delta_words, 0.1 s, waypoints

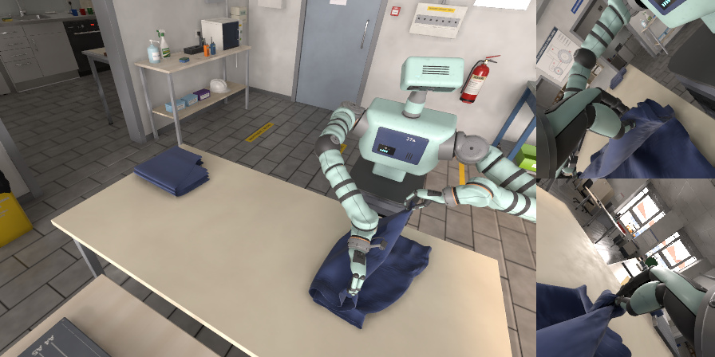R 277 719 441, -19 93 -32, -25 -36 -90, 0, tips 16 37 103, 19 48 106, 6 43 104. L 537 635 711, -25 96 13, 85 28 -44, 0, tips 14 -36 102, 18 -49 105, 3 -47 104. Base. Camera 811, 3 60 80, 100 -5 0

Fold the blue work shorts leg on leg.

R right 2 down 5 near 1 tipleft 1t502532480i496475486m498491495 L right 10 down 9 near 9 tipaway 1 tipleft 1t504470481i498524488m500510495 B500501500
